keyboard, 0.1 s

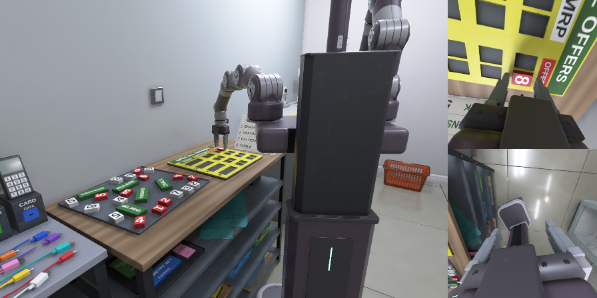R 581 218 1088, 0 100 0, 95 0 -30, 94. L -25 415 1409, 0 100 0, -82 0 57, 53. Base. Camera 457, -1 30 96, 100 2 0

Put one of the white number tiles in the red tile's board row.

L> a8 r12 s17
